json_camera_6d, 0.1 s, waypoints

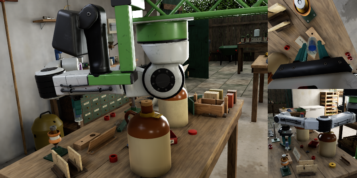R -277 108 1156, 7 97 24, -47 -18 86, 37. Base. Camera 551, -8 -97 -24
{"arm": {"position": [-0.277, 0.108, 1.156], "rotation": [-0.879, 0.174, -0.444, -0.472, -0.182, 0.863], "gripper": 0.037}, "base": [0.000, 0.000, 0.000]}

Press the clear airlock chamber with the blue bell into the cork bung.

{"arm": {"position": [-0.284, 0.021, 1.135], "rotation": [-0.882, 0.176, -0.438, -0.466, -0.174, 0.868], "gripper": 0.025}, "base": [0.000, 0.000, 0.000]}
